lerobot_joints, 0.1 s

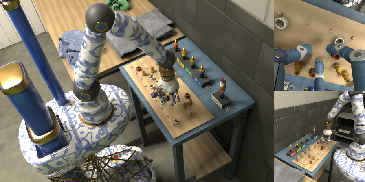R joints 27 17 12 131 -6 33 -90, 379 -94 56, 0 0 -100, 20 98 0, 30, tips 0 -23 147, 20 12 147, -20 11 146. Torso joints 498. Base. Camera 1 -877 1101, 19 65 -74, 89 -43 -14
{"j1.pos": 27.1, "j2.pos": 16.7, "j3.pos": 11.5, "j4.pos": 131.2, "j5.pos": -5.8, "j6.pos": 32.7, "j7.pos": -89.8, "grip.pos": 21, "thumb_x.pos": 0.0, "thumb_y.pos": -23.3, "thumb_z.pos": 146.6, "index_x.pos": 20.2, "index_y.pos": 11.6, "index_z.pos": 146.9, "middle_x.pos": -20.0, "middle_y.pos": 11.4, "middle_z.pos": 146.5, "t1.pos": 498.5, "forward.pos": 0.0, "left.pos": 0.0, "turn_left.pos": 0.0}

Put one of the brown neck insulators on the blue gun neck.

{"j1.pos": 25.8, "j2.pos": 17.1, "j3.pos": 16.6, "j4.pos": 130.8, "j5.pos": -8.5, "j6.pos": 33.2, "j7.pos": -100.4, "grip.pos": 22, "thumb_x.pos": 0.0, "thumb_y.pos": -23.4, "thumb_z.pos": 147.2, "index_x.pos": 20.5, "index_y.pos": 11.8, "index_z.pos": 147.0, "middle_x.pos": -20.1, "middle_y.pos": 11.9, "middle_z.pos": 146.7, "t1.pos": 498.4, "forward.pos": 0.3, "left.pos": 0.0, "turn_left.pos": 0.0}
